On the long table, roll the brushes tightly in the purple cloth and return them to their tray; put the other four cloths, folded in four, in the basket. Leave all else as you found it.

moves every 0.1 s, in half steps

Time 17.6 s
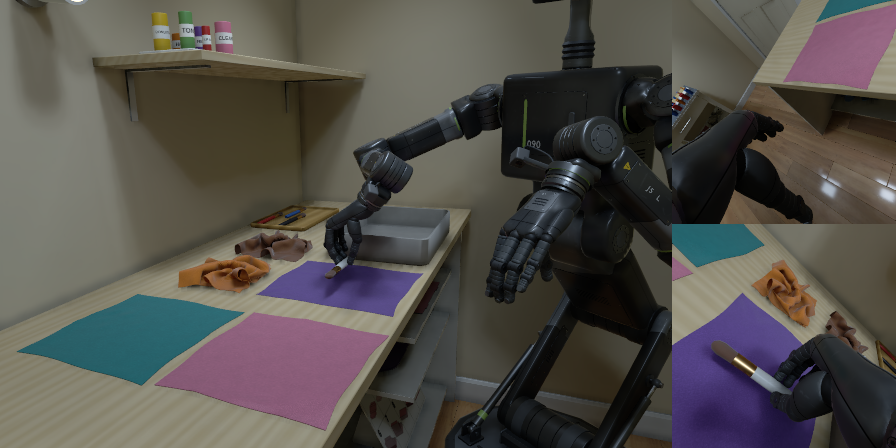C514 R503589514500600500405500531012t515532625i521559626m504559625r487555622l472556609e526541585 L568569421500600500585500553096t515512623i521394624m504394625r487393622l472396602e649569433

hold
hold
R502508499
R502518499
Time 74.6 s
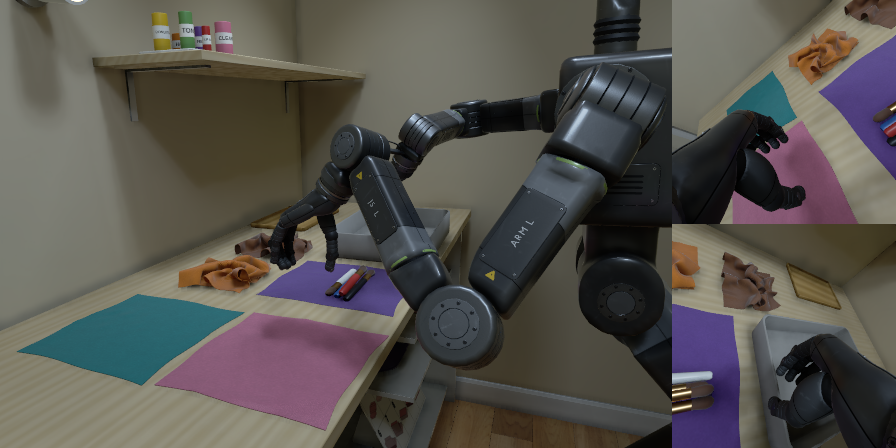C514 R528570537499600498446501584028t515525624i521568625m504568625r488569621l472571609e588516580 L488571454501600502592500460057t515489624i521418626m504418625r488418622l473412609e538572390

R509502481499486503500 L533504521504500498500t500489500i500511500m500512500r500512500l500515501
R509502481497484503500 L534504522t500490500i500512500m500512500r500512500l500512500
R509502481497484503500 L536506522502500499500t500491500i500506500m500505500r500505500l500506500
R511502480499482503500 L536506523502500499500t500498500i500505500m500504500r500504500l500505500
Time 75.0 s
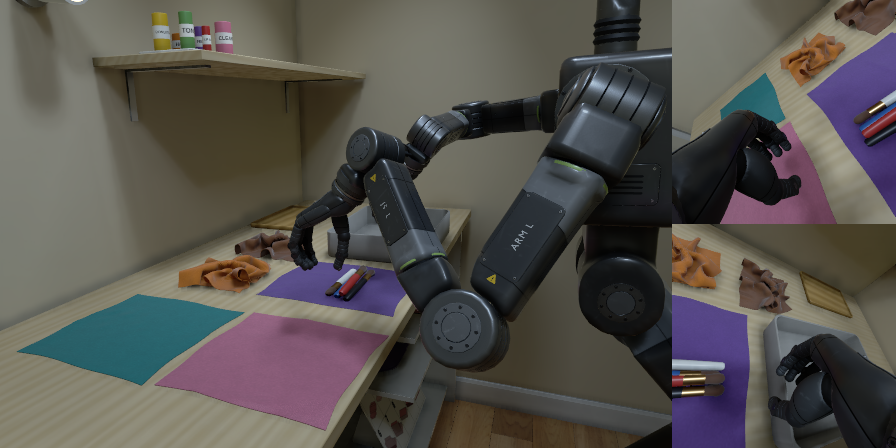C514 R529571533497600497437501578028t515525624i521568625m504568625r488569621l472571609e589516581 L495572459502600503592500460033t515477625i521430626m504430625r488429622l472426609e540574393

R510504478498482501500 L539506525504500498500t500497500l500503500
R510504478496482502500 L539504525t500498499i500503499
R510504478497482503500 L540506526504500498500t500492498i500505499m500503499l500501500
R512504477497480503500 L541506528504498498500t500499500i500501500m500501500
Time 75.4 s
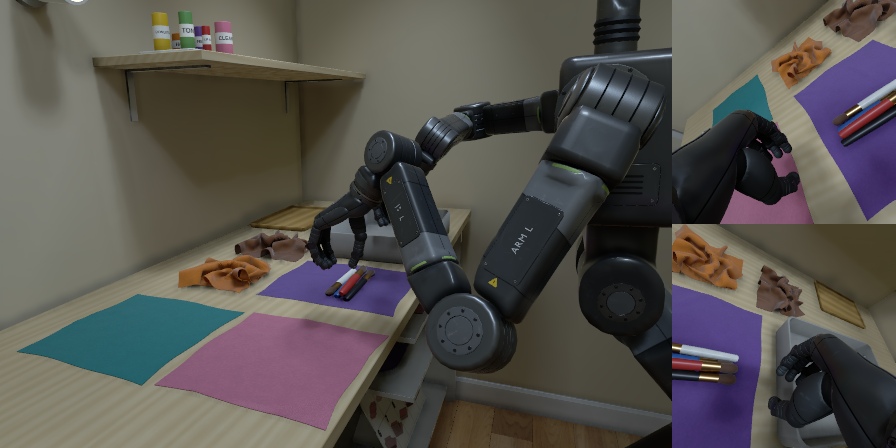C514 R531572528496600495427501569028t515525624i521568625m504568625r488569621l472571609e591517582 L503573464503600506592500460024t515473623i521435625m504433625r488431622l472429609e543577396

R511506476499480503500e506498504 L542508527i500498501m500499500
R511508476499482503500 L542508527504500498500m500499500
R510508478497482503500 L539508525i500498500
R512514477496482502500 L536512523504500498500
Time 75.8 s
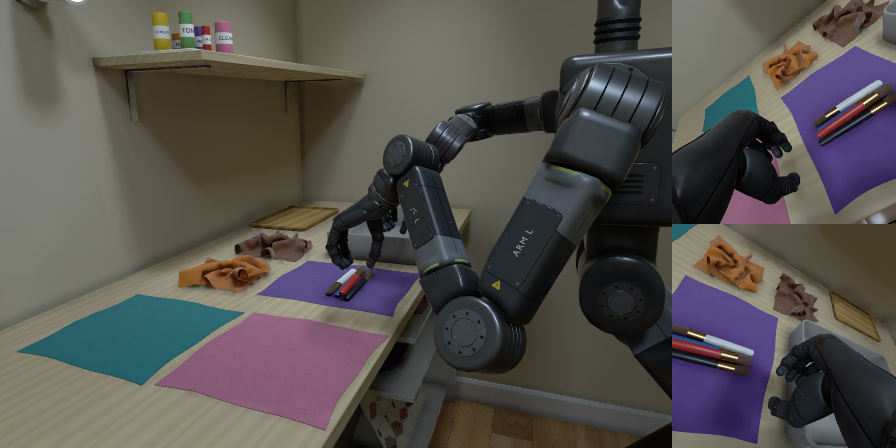C514 R533574524495600493419500559028t515525624i521568625m504568625r488569621l472571609e592518582 L511575470503600508592500461028t515475624i521432626m504432625r488431622l472429609e547579400

R511516480498482501500 L536518522
R512520482499482503500 L532524519502500499500
R514526483499482503500 L528528514
R515532485498486501500 L521530508
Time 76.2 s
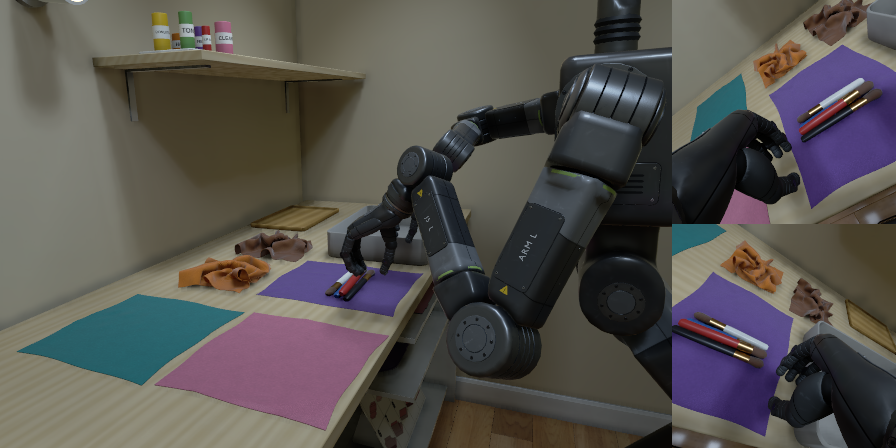C514 R535579520495599491412500548028t515525624i521568625m504568625r488569621l472571609e594520583 L517581474504600509592500461028t515475624i521431625m504432625r488431622l472429609e552582401

R512536488498488501500 L518532505
R512538493500490500500 L513534501
R511538495500492500500e507516501 L511534500502500499500
R510536498e507514501 L509530500
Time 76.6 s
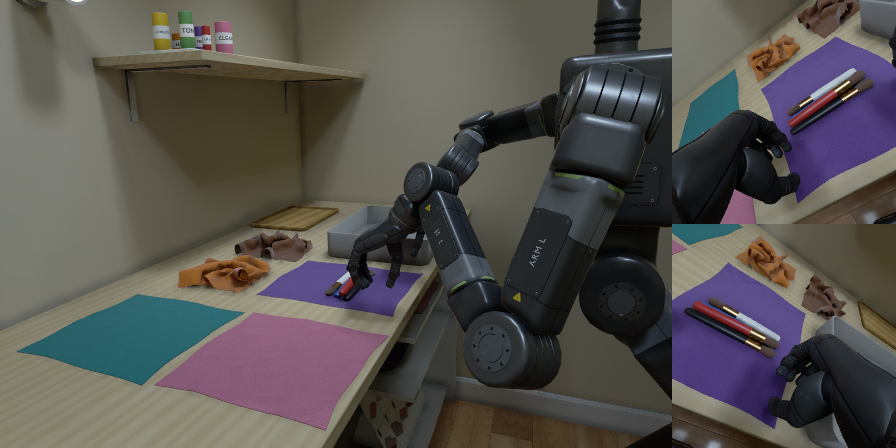C514 R538587519496599490409500542028t515525624i521568625m504568625r488569621l472571609e596524583 L520588474504599510592500461028t515475624i521431625m504432625r488431622l472429609e557584397

R510534498500496500500e507514501 L509530500
R509532496500494500500 L509528500
R509532496 L508528499
R506518498 L506514499
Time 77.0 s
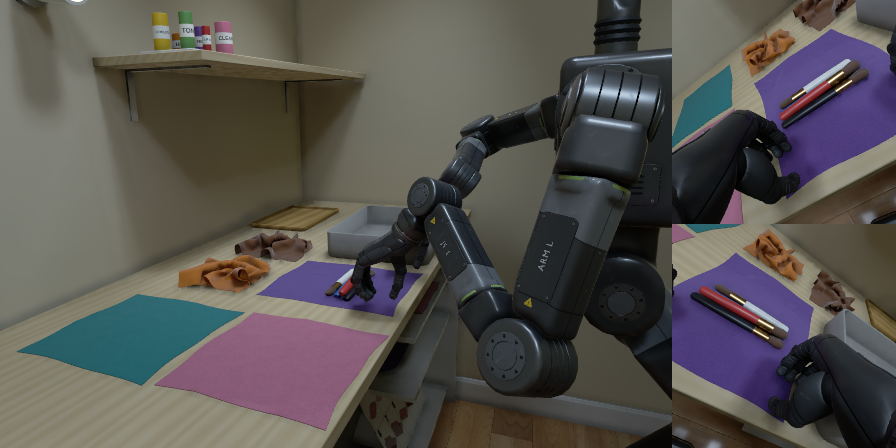C514 R540593518496599490408500540028t515525624i521568625m504568625r488569621l472571609e598528583 L521593474504599510592500461028t515475624i521431625m504432625r488431622l472429609e561585395

hold
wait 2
R500498500500498500500
hold
L497498499
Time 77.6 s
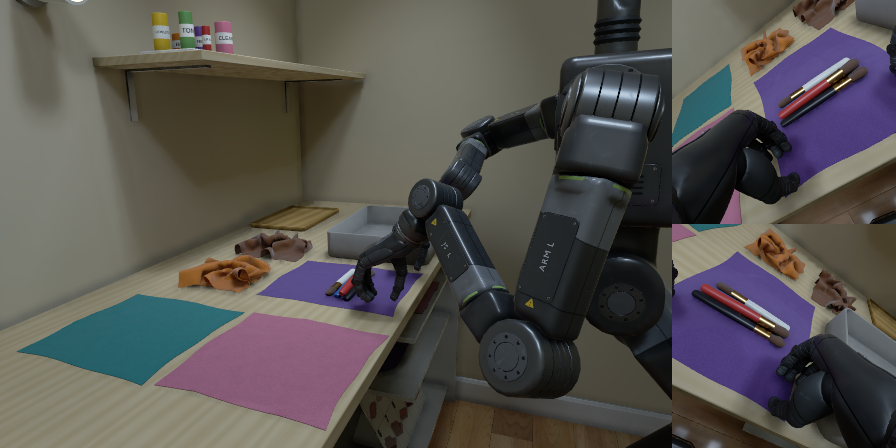C514 R540594518496599490408500539028t515525624i521568625m504568625r488569621l472571609e598528583 L521594474504599510592500461028t515475624i521431625m504432625r488431622l472429609e561585394

hold
hold
hold
R499504498 L500502500
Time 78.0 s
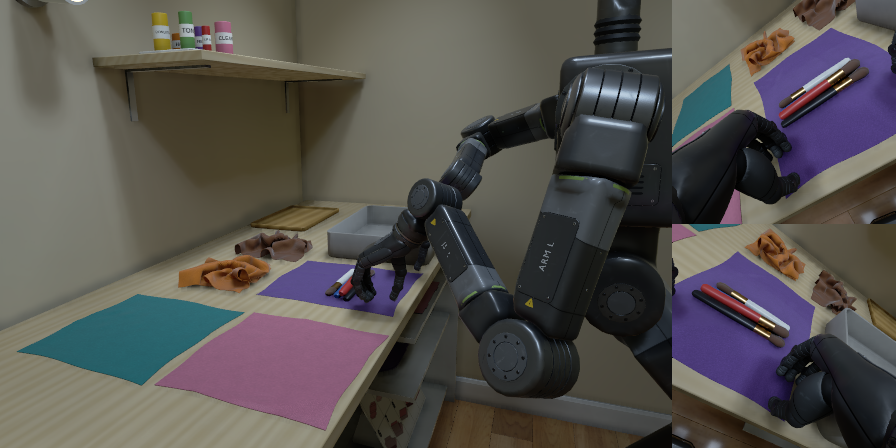C514 R540594518496599490408500539028t515525624i521568625m504568625r488569621l472571609e598528583 L521594474504599510592500461028t515475624i521431625m504432625r488431622l472429609e561585394

R499510498 L500508500
R499514498 L502514499
R500514500 L501516497
R502514499 L499514498
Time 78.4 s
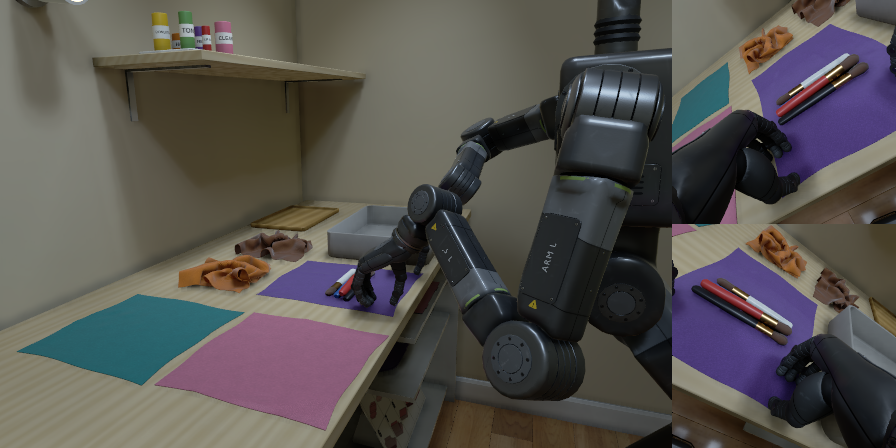C514 R539597518496599490408500539028t515525624i521568625m504568625r488569621l472571609e598530583 L521596474504599510592500461028t515475624i521431625m504432625r488431622l472429609e562585393

R502512499 L500512500
hold
L500502500
R499500498
Rm499500501
hold
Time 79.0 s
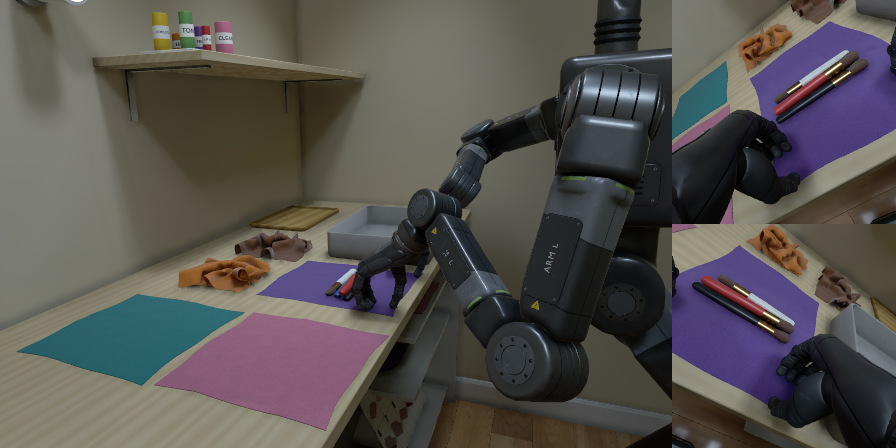C514 R540598518496599490408500539028t515525624i521568625m504568625r488569621l472571609e598531582 L521598474504599510592500461028t515475624i521431625m504432625r488431622l472429609e563585392

hold
R500502500 L500502500
R500506500m500501500 L498504501
hold
Rm500502501 Lm500499501
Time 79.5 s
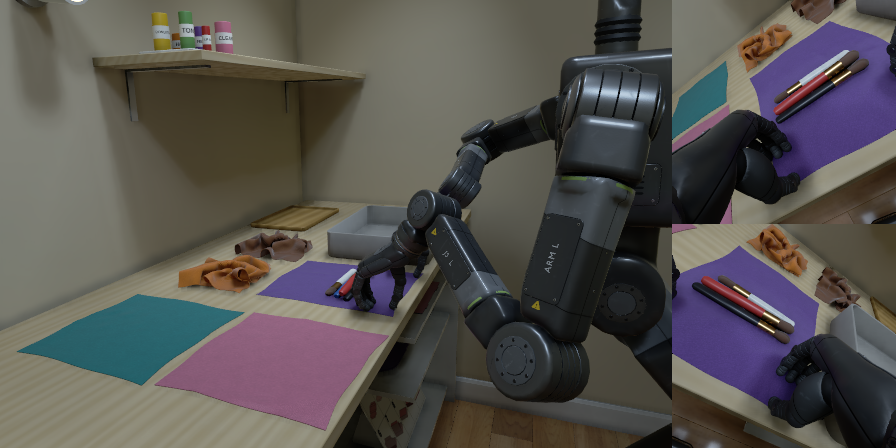C514 R539598518496599490408500539027t515525624i521568625m504567625r488569621l472571609e598531582 L521598474504599510592500461028t515475624i521431625m504433625r488431622l472429609e563585392

R501504502
Rm500502501
hold
Rt500505500i500495500m500497501r500496500l500495500 Lt500495500i500505500m500504501r500505500l500505500
hold
Rt500505500i500494500m500496501r500496500l501495500 Lt500495500i500505500m500505500r500505500l500505500
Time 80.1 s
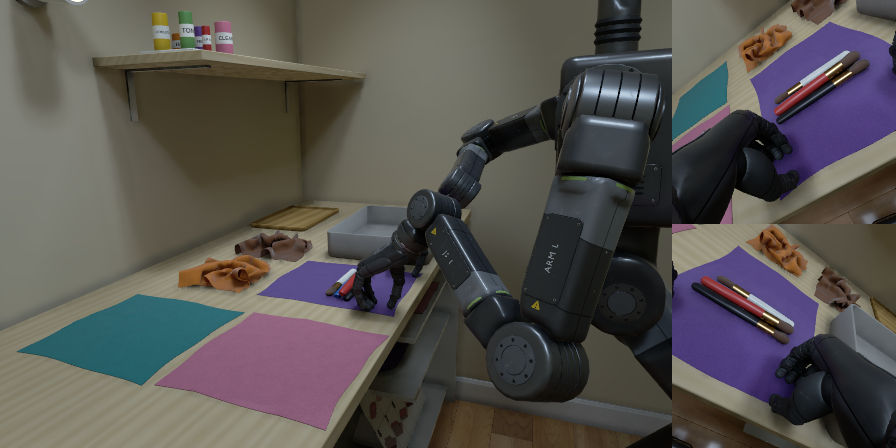C514 R539598518495599490408500539021t515529624i521565626m504566625r488566621l472567609e598531582 L521598475504599510592501461022t515472624i521435626m504435625r488435622l472433609e563585392

Rt500504500i500494500m500496500r500496500l501495500 Lt500496500i500506500m500505500r500505500l500505500
Rt500504500i500494500m500496500r500496500l500495500 Lt500496500i500505500m500505500r500505500l500505500
Rt500504500i500494500m500496501r500496500l500495500 Lt500496500i500506500m500504500r500505500l500505500
R502504499t500504500i500494500m500496501r500496500l500495500 Lt500496500i500506500m500504500r500505500l500505500
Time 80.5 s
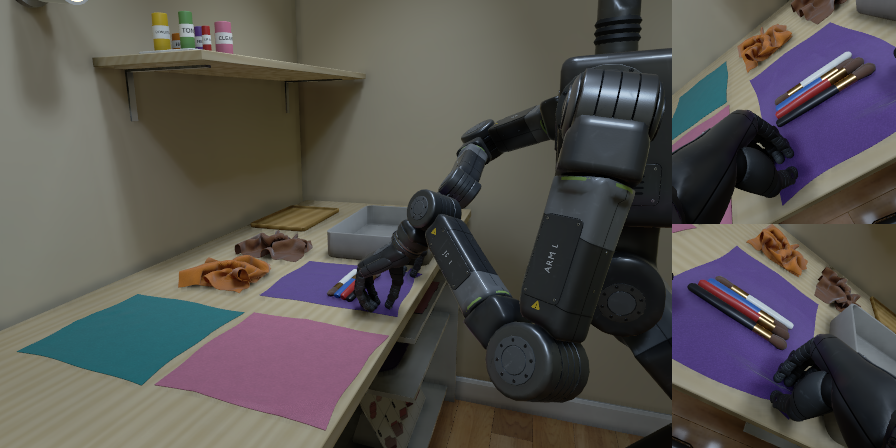C514 R539598518496599490408500539009t515534624i521557626m504560625r488560621l472560609e598531583 L521598475504599510592500461009t515466624i521442626m504442625r488442622l472439609e563585392

Rt500505500i500494500m500496501r500496500l500495500 Lt500496500i500506500m500504500r500505500l500505500
Rt500505500i500493499m500496500r500496500l500495500 Lt500496500i500506500m500504501r500506500l501505500
Rt500505500i500493499m500496501r500496500l500495500 Lt500495500i500506499m500504501r500506500l501505500
Rt500505500i500495499m500496501r500496500l500495500 Lt500495500i500507498m500504500r500506500l500505500
